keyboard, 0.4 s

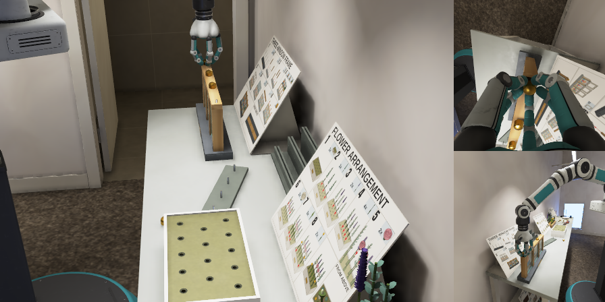R -86 586 1872, 0 100 0, 83 0 -56, 23, tips 0 -19 147, 18 -6 148, 12 17 147, -12 16 147, -19 -6 147. Base. Camera 784, -1 45 89, 100 2 0

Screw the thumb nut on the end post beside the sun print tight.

> s1 x19 thumb 0 12 -7 index -18 6 -12 middle -11 -14 -11 ring 11 -14 -12 little 17 5 -11
